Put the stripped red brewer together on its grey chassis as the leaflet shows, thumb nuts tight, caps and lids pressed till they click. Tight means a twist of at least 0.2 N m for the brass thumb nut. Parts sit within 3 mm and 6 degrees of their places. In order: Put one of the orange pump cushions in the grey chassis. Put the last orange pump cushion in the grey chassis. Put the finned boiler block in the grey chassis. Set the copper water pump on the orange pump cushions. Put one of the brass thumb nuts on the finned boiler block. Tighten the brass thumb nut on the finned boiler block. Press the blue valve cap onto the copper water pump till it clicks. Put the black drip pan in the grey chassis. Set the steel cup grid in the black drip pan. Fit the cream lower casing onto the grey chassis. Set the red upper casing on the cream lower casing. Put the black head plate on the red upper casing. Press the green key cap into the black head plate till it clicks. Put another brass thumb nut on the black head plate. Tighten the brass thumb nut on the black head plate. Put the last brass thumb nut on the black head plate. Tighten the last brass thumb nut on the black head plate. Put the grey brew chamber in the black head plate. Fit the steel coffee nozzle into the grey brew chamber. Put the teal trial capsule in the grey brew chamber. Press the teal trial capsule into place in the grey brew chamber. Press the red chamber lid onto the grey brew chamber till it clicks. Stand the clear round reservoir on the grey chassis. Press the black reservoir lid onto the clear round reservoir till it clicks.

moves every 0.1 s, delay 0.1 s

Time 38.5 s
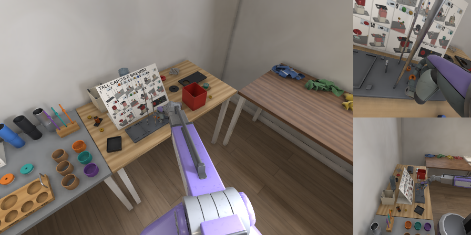C549 R473717433476597492468500595000t518534603i519561604m507533571r492529564l483531557e502661388

R501503499
R501503500
R500503500
R500503500
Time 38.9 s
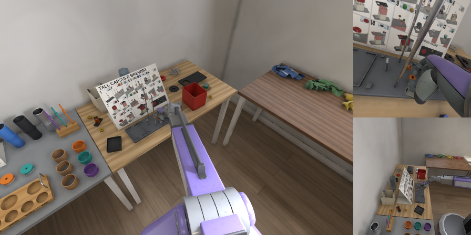C549 R473719432476597492468500595000t518534603i519561604m507533571r492529564l483531557e502663388

R500503500
R501504500
R501505499
R501505499
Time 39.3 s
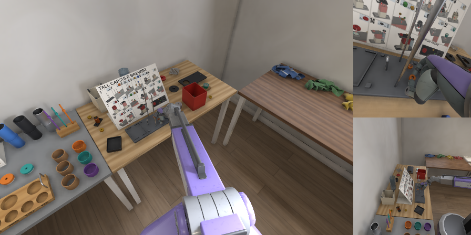C549 R473721433476597492468500595000t518534603i519561604m507533571r492529564l483531557e502665388

R500505499
R500505500
R500505500
R501505500
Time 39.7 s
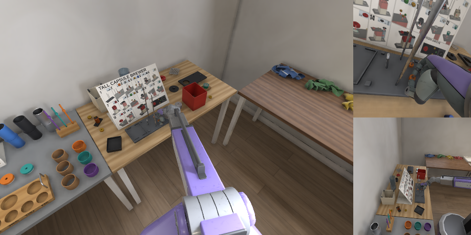C549 R473723432476597492468500595000t518534603i519561604m507533571r492529564l483531557e502667388

R501505499
hold
hold
Rt500501500i500497499r499500499
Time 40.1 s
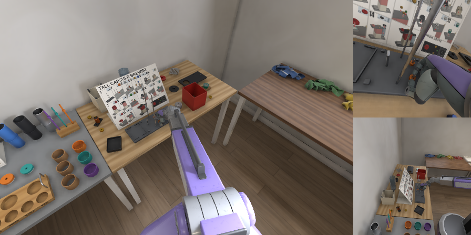C549 R473725432476597492468500595000t518534603i519561604m507533571r492529564l483531557e502668388

R500499500i500499500r500500499l500500501
Rt500499500i500501500r501500500l501500500
R500498500r501500500l501500500
R500497500t500498500i500501500r499500500l501500500
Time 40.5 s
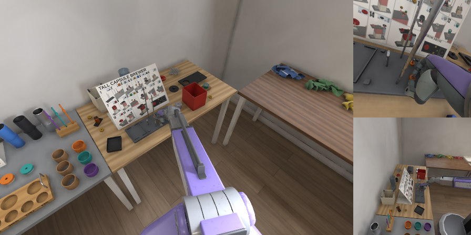C549 R473725432476597492468500595000t518534603i519562604m507533571r493529564l483531557e502668388

R500496499i500501500r499500500l499500500
R501491499t500496501i500503500l499500500
R501487500t500495500i499505501m500501505r500500503l500500504
R505486504501502499500m500502510l500500505
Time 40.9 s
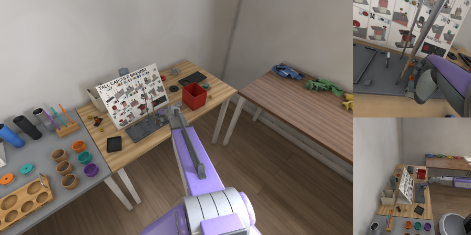C549 R473723432476597492468500595002t518532604i519564604m507533571r492529565l482531557e502667388

R508488508502503499500m500502511r499501509l500500507
R506493506m500502509l500501509
R503497503r499501506
R501499500m499501503r500501503l500501506
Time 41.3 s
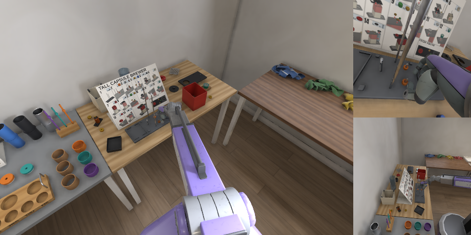C549 R475718435477597494471499596009t518528603i518568605m507535584r492530574l482531566e503663389

Rm499501502r500501503l500501502
Rm500501502l500501502
Rl500501502
Rt500499502i500502502m500501502
Rt500494507i499509509m499505509
Rt502482515i501521514m498525528
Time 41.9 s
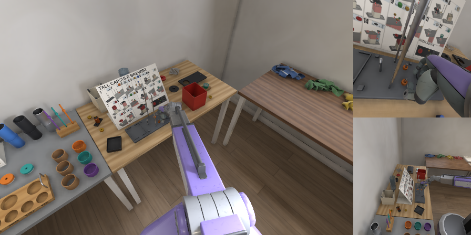C549 R475718435477597494471499596010t518527604i518569606m506536587r492531578l482533570e503663389

Rt500471516i504528511m499545534
Rt499471510i505522505m501554524
Rt498482503i505511500m502543509
Rt499491500i503506498m501526500
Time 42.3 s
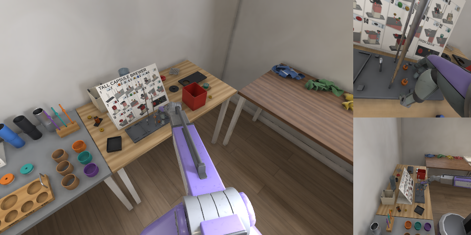C549 R475718435477597494471499596074t518499622i521598620m505579623r492531578l482533570e503663389

Ri502504499
Rt498498500
R505497505502501499500t498504500i500498501m500496500
R514492515504504498500t498509500i500494502m500491500
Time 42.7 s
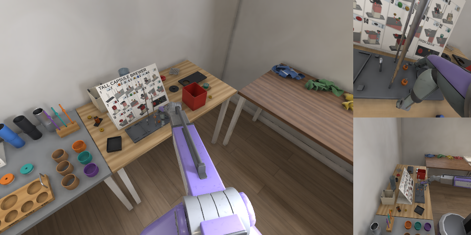C549 R475718435477597494471499596093t517490622i524604619m506605623r492531578l482533570e503663389

R522487524506506497500t499511500i500491503m500489500
R526485529507507495500t500504500i500496501m500495500
R528485532508508495500t500503500i500496501m500497500
R529486533509508495500t500504500m500498500
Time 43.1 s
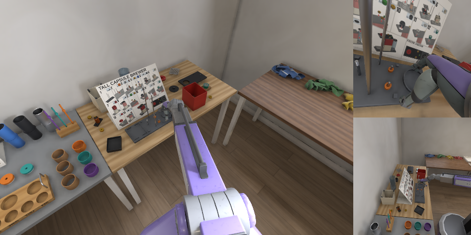C549 R485713446482598504479492597080t515500622i524596621m506595623r492531578l482533570e508659395

R530488533509508494500t500514500i500494501m500493500r500499497l501499498
R530490534509509493500t500501500i500498500m500499500r500500499l501500500
R529493533508509494500l500500501
R526497530507508495500r500500501
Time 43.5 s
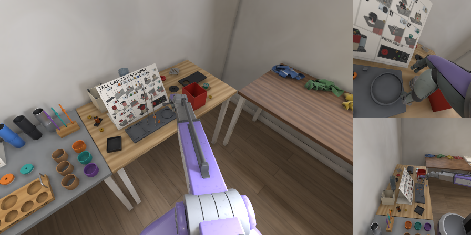C549 R497709459491598516488483598067t515508622i524591622m506590623r492531577l482532569e511658400

R519503522506506495500
R511510512
R505511505
R502506501501501499500
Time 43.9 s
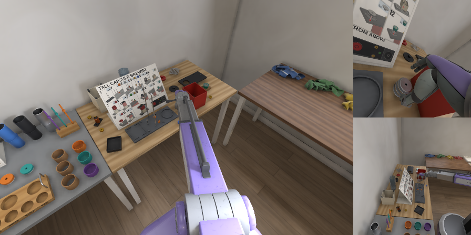C549 R505710469498597524495476597075t515503622i524593622m506593623r492531578l481532571e513662406

hold
hold
hold
R501508499
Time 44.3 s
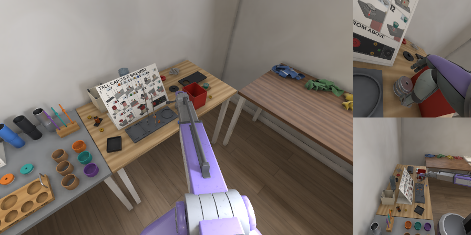C549 R505712469499597525496475597075t515503622i524593622m506593623r492531578l482532571e513663406

R501516499500499501500
R501512499
hold
hold
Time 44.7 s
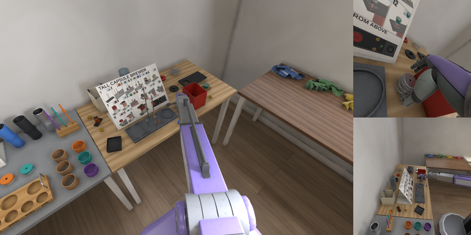C549 R506717469498597525495475597075t515503622i524593622m506593623r492531578l482532571e514667406

hold
R500505499t500504500i500489501m500496500
R500510499t500508500i500485501m500493500
R500509500t500510500i500485501m500490500
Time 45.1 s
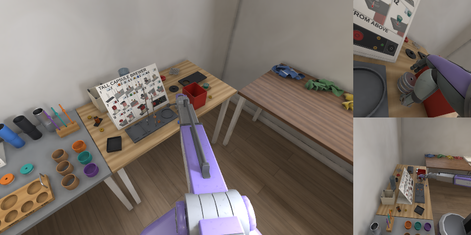C549 R506719469498597525495475597069t515505622i524586623m506590623r492531578l482532571e514668406

R500504500t500510500i500488500m500489500
Ri499500500m500489500
R501500499t500506500i500503500m500489500
Rt500499500i500495500m500499500r500500499
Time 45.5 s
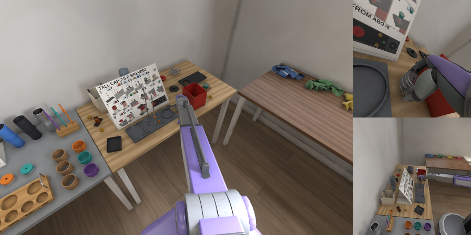C549 R506721469498597525495475597047t515515622i524578623m506576623r492531578l482532571e514671406

Rt501511498i499487499m500495498r500499496l501500497
Rt502524494i498483497m500490496l502499496
R500499499t502528492i498485497m500488496r500499496
Rt502530491i498481496m500485496r500499496l502500496
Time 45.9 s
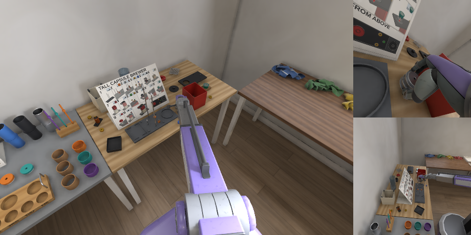C549 R506721469498597525495475597041t515516622i523572623m506573621r492530575l483531567e514671406

Rt502531491m500486497r500499496l502500496
Rr500499496l501499496
Rt503531491i498483497r500499496l500499496
Rt502523494i499487498m500492498r500499496l500499496
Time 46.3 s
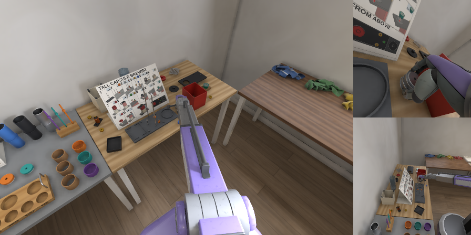C549 R506721469498597525495475597041t515516622i524571623m506572622r492529570l483530561e514671406

Rt502521495i499488498r500499496
Rt502523494r500499496l501500498
Rr500500496
R500497499
R500487499l500501499
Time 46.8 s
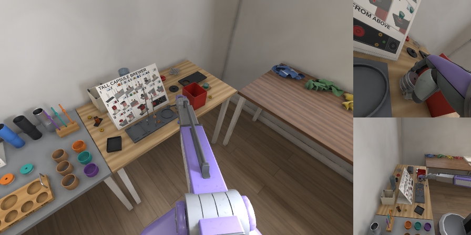C549 R506721469498597525495475597041t515516622i524572623m506572622r492528566l484530558e514670406

R501474499
R501461500
R500453499t503525494i498487498r500501498
R500446499t503528492i498485497m499489497
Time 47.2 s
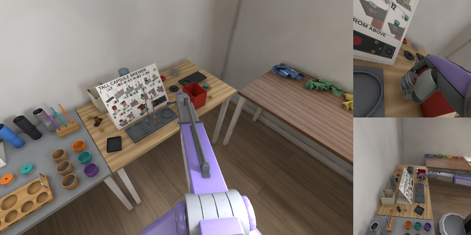C549 R506709469498597525495475597041t515516622i524571623m506573622r492528565l483531556e514658406

R499445499500501500500t504531491i498483497m499488496
R496446496500503500500t504532490i497482496m500487496
R491447491500506500500m500487496r499500498
R488446489500508500500t503531491
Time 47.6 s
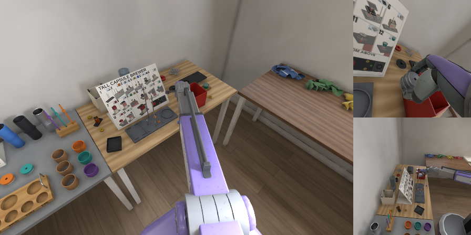C549 R504686468499597524498475597041t516516622i524571623m506572622r492529564l483531556e511638403

R486448488500508500500
R486447488500508500500
R486448488500508500500
R486447488500509500500
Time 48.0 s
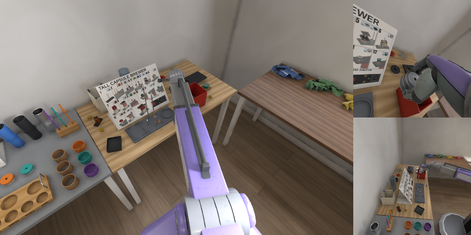C549 R499664463502597525510475596041t516516622i524571623m506572622r492529564l483531556e502620398

R484448486500510500500
R479456482500513499500
R474462478500516499500
R471467476500518500500
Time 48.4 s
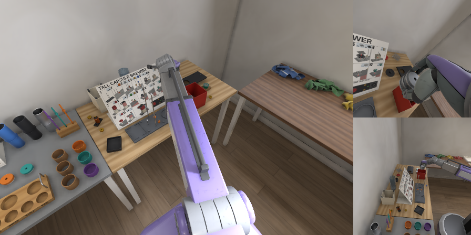C549 R491644457507597524526475593040t516516622i524571623m506572622r492529564l483531556e489604393

R470470475500519500500
R469471475500519500500
R469471475499519500500
R470471475499519500500
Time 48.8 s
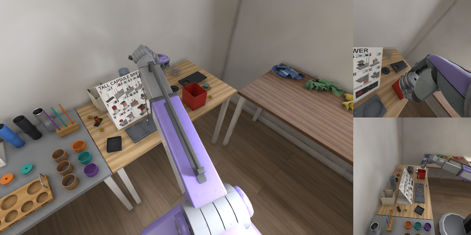C549 R479631446512597522551475582040t516516622i524571623m506572622r492529564l483531556e470594388

R469471475499519500500
R470472475499519500500
R470477476499519500500
R474502479499516500500t502531490i498483496m500489496
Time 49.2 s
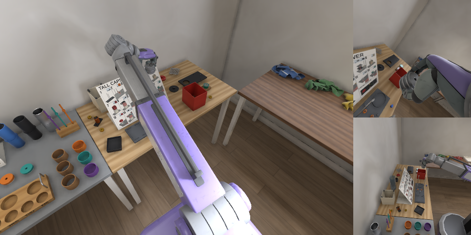C549 R466619435517597518572475565040t516516622i524571623m506572622r492529564l483531556e451584385

R480530484499513500500
R487546489499509499500
R491552492499506500500
R495553494499503500500
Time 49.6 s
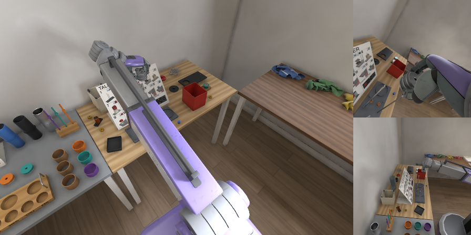C549 R458632429521597514582475551040t515516622i524571623m506572622r492529564l483531556e442598385

R497553496499502500500
R498552497500502501500
R498553497500502501500
R498554497
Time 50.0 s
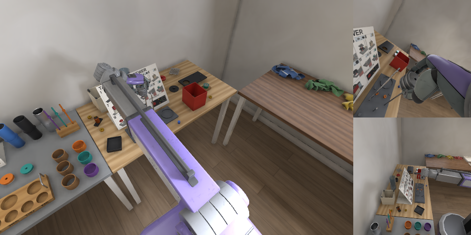C549 R456656428521597513584475548040t515516622i524571623m506572622r492529564l483531556e440618384

R499552498500501500500
R500551498
R500551499
R500548499
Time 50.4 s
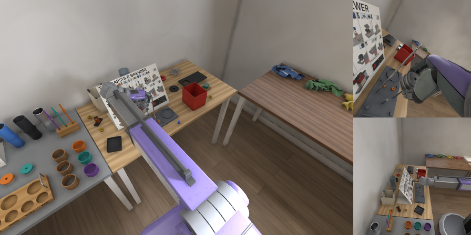C549 R456679427522597513584474547040t515516622i524571623m506572622r492529564l483531556e439638384

R501544499
R501534499
R501525499
R501512499
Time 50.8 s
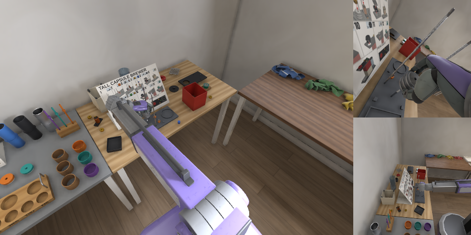C549 R456696427522597513584475547040t515516622i524571623m506572622r492529564l483531556e438650385

hold
R501498500
hold
R501499500499500501500
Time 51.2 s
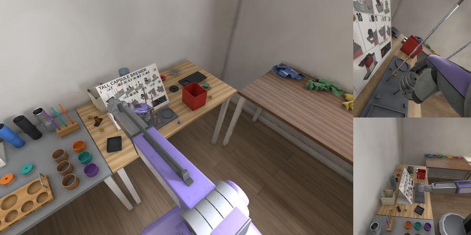C549 R456699427522597513584475547040t515516622i524571623m506572622r492529564l483531556e438652385

R501501501499500502500
R501502501498500502500
R501503501
R502503500
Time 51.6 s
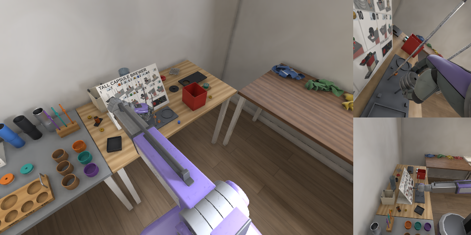C549 R455701427520597511585478548040t515516622i524571623m506572622r492529564l483531556e439653386

R502503500
R501502500
R501503499
R501503499
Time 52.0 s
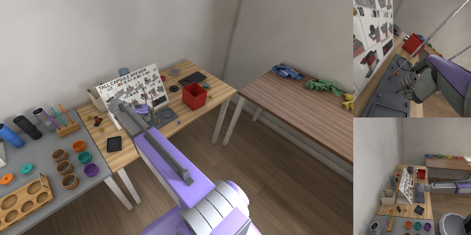C549 R456703428520597511585478548040t515516622i524571623m506572622r492529564l483531556e439654386

R501503499
R501503500
hold
hold
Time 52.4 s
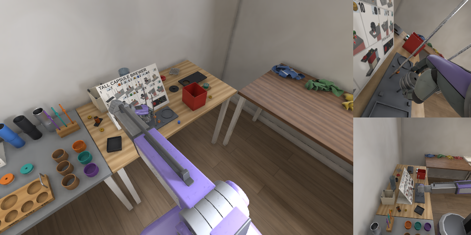C549 R456704428520597511585478548040t514516622i524571623m506572622r492529564l483531556e439656386

hold
R501501499t502525493i498486497m500491498
R501504499t502520495i498488498m500494499
R501509500t502517496i499489498m501495499
R501512500t502515497i499490498m501495499
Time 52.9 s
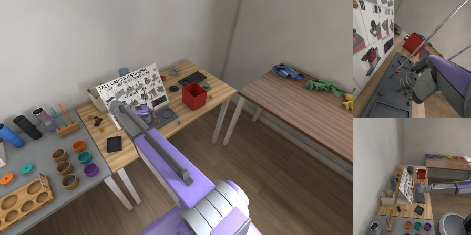C549 R456706427520597511585478548041t514516622i524572623m506573623r492529564l483531556e439658386

R501514500t502513497m500496499
R500514500t502512498i498492499
R500514500m500497499
R501514499t502511498
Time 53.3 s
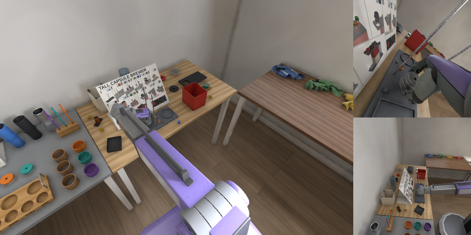C549 R455712428520597511585478548042t514515622i524572623m506573623r492529564l483531556e439664386

R501510499i499492499
R501506500m500498500
Rt502510498
hold
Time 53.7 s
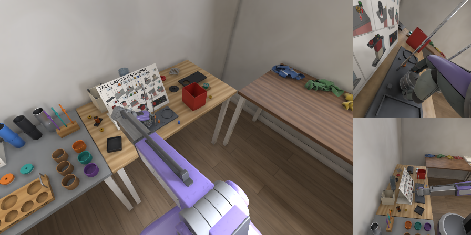C549 R456717427520597511585478548042t515515622i524572623m506573623r492529564l483531556e439667386

hold
R501499499500501501500t501507499i499494499r500500499
Rt500502500i500498500m500499500
R501499500500500500500t500499500i500501500m500501500r499500500
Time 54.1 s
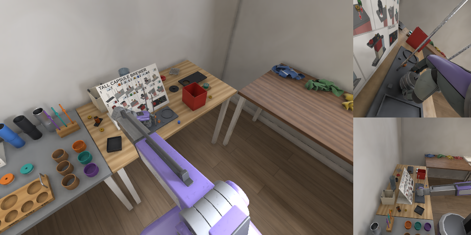C549 R456717427519598511585478547043t515515622i524572623m506574623r492529564l483531556e439667387

R501499500500499500500r499500500
R500498500i500501500m500501500r500500499
Rt500499500i500501500m500502500r500500499
R501497499t500497500i500503500m500503500
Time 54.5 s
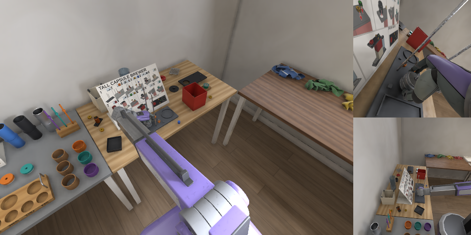C549 R455717428519598511585478548046t515513622i524574623m506575623r492529564l483531556e439666387

R501494499t500494500i500507500m500507500r500500503l500499504
R501485500t500493500i500510500m500508500r500501507l500500505
R501475500t500497500i500507500r500501505l500501509
R497464500500498500500t500501500r500500503l500501506
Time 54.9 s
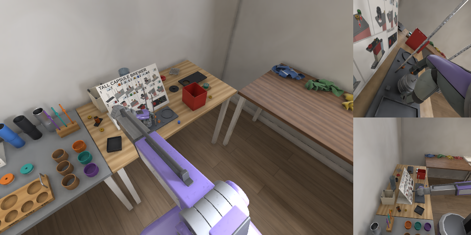C549 R455712428519598511585478548061t515507622i524583623m506583623r492529569l483531560e439664386

R490457500500495500500t500504500r500501503l500500506
R478456501500490500500r500501503l500500505
R468460502501486500500r499501503
R461463502501483500500t500501500r499501503
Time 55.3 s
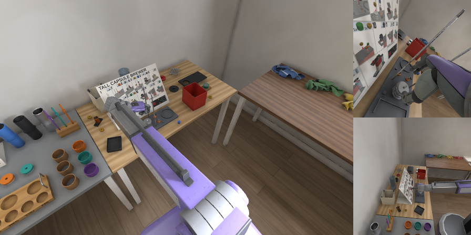C549 R446693428518598513578478559059t515510622i524584623m506584623r492530575l482531568e434646383

R460464502501482500500r499501503l500501502
R459464503500481500500
R459465503500481500500r500500501l500501502
R460466502501481500500
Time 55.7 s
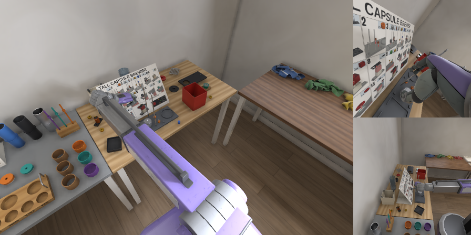C549 R429678430514597517559477577058t515511622i524584623m506584623r491531578l481532570e425634379

R460465502501481501500
R460464502501481501500
R461465503501481501500
R459465503501481501500
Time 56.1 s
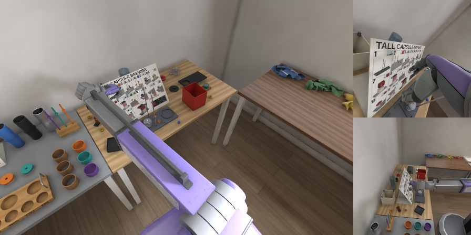C549 R411663431509597522535477591058t515511622i524584623m506584623r491531578l481532570e418621376

R460465503500481501500
R460466503500481501500
R460468503501481501500
R459477503501481501500
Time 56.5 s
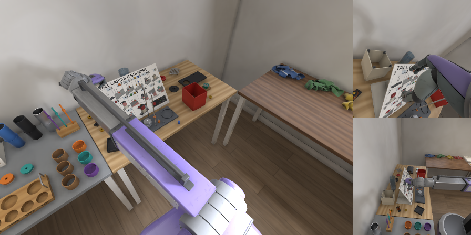C549 R395651433503597523513477596058t515511622i524584623m506584623r491531578l481532570e413612377

R460490503501481501500
R465512503501483501500
R472532502500487501500
R481546501500491501500
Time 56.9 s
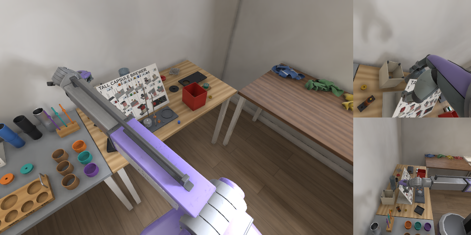C549 R378651434497597524488476596058t515511622i524584623m506584623r491531578l481532570e406609379

R489551501500494501500
R494554500500496501500
R496554500500497501500
R496553499500497501500
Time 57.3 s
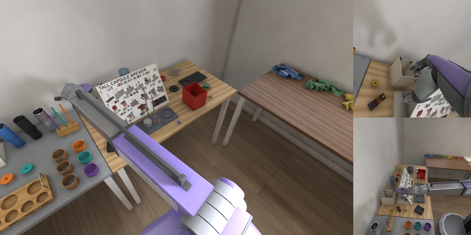C549 R372676434495597524479476595058t515511622i524584623m506584623r491531578l481532570e403632380

R496553500
R497549500500498501500
R499544499
R501535499
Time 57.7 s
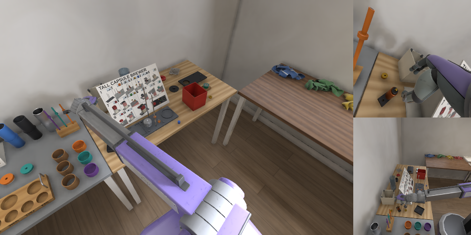C549 R370695434494597524477476594058t515511622i524584623m506584623r491531578l481532570e403647381

R501526499
R501514500
hold
hold
